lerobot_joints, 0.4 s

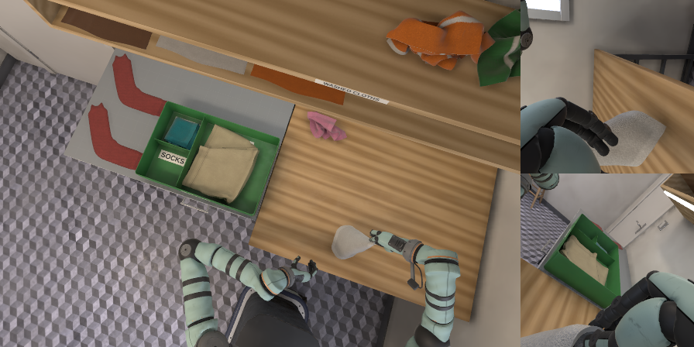R joints 86 45 -26 77 132 -108 7, 579 -108 1113, 2 15 -99, 24 96 16, 0, tips 14 29 106, 19 43 106, 4 41 106. L joints 64 52 -42 139 76 -83 11, 432 47 972, 64 -2 -77, 3 100 0, 30, tips 12 -18 105, 18 -61 106, 4 -60 106. Torso joints 191. Base. Camera 452 220 2073, 19 8 -98, 38 -93 0
{"right_j1.pos": 85.6, "right_j2.pos": 45.1, "right_j3.pos": -26.1, "right_j4.pos": 76.6, "right_j5.pos": 131.5, "right_j6.pos": -107.7, "right_j7.pos": 7.3, "right_grip.pos": 0, "right_thumb_x.pos": 14.5, "right_thumb_y.pos": 29.4, "right_thumb_z.pos": 105.8, "right_index_x.pos": 18.5, "right_index_y.pos": 42.9, "right_index_z.pos": 105.8, "right_middle_x.pos": 3.9, "right_middle_y.pos": 41.4, "right_middle_z.pos": 106.3, "left_j1.pos": 63.7, "left_j2.pos": 52.5, "left_j3.pos": -42.0, "left_j4.pos": 139.4, "left_j5.pos": 75.8, "left_j6.pos": -83.4, "left_j7.pos": 10.9, "left_grip.pos": 37, "left_thumb_x.pos": 12.3, "left_thumb_y.pos": -17.7, "left_thumb_z.pos": 104.7, "left_index_x.pos": 18.0, "left_index_y.pos": -60.5, "left_index_z.pos": 105.7, "left_middle_x.pos": 3.6, "left_middle_y.pos": -60.3, "left_middle_z.pos": 105.6, "t1.pos": 190.8, "forward.pos": 0.0, "left.pos": 0.0, "turn_left.pos": 0.0}

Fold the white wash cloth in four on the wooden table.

{"right_j1.pos": 85.0, "right_j2.pos": 47.4, "right_j3.pos": -27.6, "right_j4.pos": 83.6, "right_j5.pos": 122.2, "right_j6.pos": -102.6, "right_j7.pos": 20.8, "right_grip.pos": 0, "right_thumb_x.pos": 16.8, "right_thumb_y.pos": 65.1, "right_thumb_z.pos": 87.8, "right_index_x.pos": 14.5, "right_index_y.pos": 20.1, "right_index_z.pos": 93.5, "right_middle_x.pos": 4.3, "right_middle_y.pos": 29.0, "right_middle_z.pos": 98.8, "left_j1.pos": 63.9, "left_j2.pos": 52.5, "left_j3.pos": -42.0, "left_j4.pos": 139.5, "left_j5.pos": 75.9, "left_j6.pos": -83.5, "left_j7.pos": 11.1, "left_grip.pos": 37, "left_thumb_x.pos": 12.2, "left_thumb_y.pos": -17.8, "left_thumb_z.pos": 104.7, "left_index_x.pos": 18.0, "left_index_y.pos": -60.5, "left_index_z.pos": 105.7, "left_middle_x.pos": 3.5, "left_middle_y.pos": -60.3, "left_middle_z.pos": 105.7, "t1.pos": 190.1, "forward.pos": 0.0, "left.pos": 0.0, "turn_left.pos": 0.0}
